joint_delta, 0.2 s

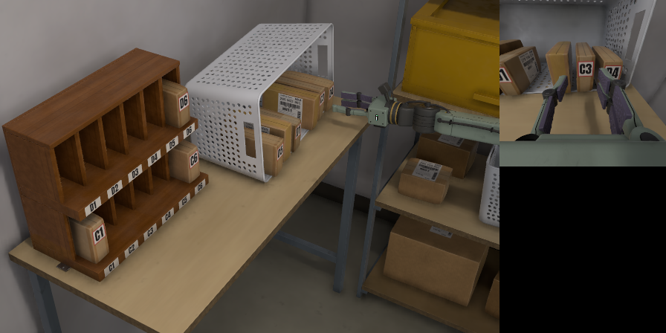R joints 92 80 -98 89 2 3 -102, 844 -402 78, 99 1 -12, 1 -100 0, 52. Torso joints 611. Base. Camera 229 1133 1037, 42 -69 -59, -85 -52 1

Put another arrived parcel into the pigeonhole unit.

R471516493391558582463500
